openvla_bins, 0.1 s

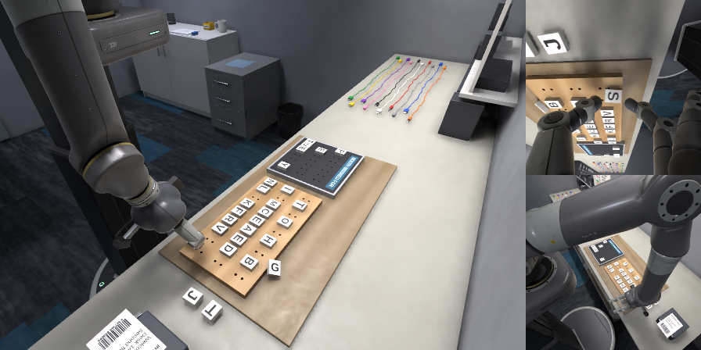R -174 137 680, 25 58 78, -75 -38 53, 38, tips 0 -32 176, 30 122 159, 0 30 178, -30 125 157. Camera 1373, -2 -80 -60

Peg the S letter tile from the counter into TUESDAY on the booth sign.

128 129 129 134 131 124 63 128 128 128 128 128 128 128 128 128 128 128 128
